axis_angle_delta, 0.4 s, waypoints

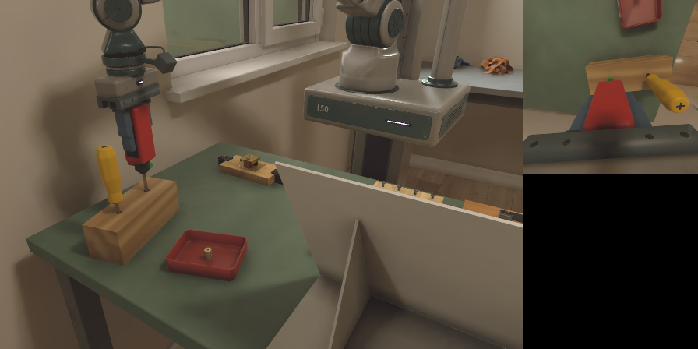R 649 -189 178, -1 0 -100, 95 30 -1, 42. Base. Camera 1023 385 426, -71 -55 -45, -61 79 -1

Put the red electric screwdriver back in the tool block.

position: 0.0 0.0 -1.8; rotation: -0.79 -0.61 -0.02 0.5; gripper: 6.2
base: 0.0 0.0 0.0
